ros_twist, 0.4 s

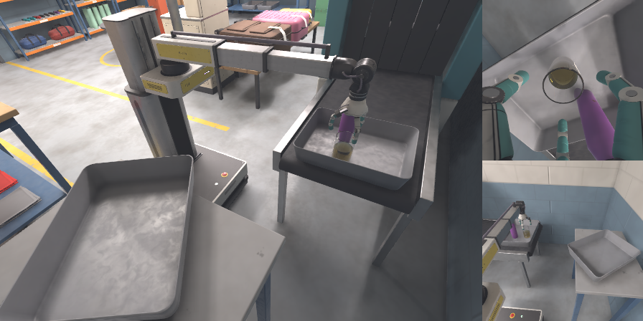R 921 35 166, 0 0 -100, -54 84 0, 116, tips 0 -66 147, 57 33 147, -57 33 147. Camera 1017 -864 784, -43 60 -68, 85 52 -8

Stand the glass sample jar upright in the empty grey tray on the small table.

twist: {linear: {x: 0.000, y: 0.000, z: -0.091}, angular: {x: 0.00, y: 0.00, z: 0.00}}
gripper: {position: 0.117}
thumb: {thumb_x: 0.000, thumb_y: 0.000, thumb_z: 0.000}
index: {index_x: 0.000, index_y: 0.000, index_z: 0.000}
middle: {middle_x: 0.000, middle_y: 0.000, middle_z: 0.000}
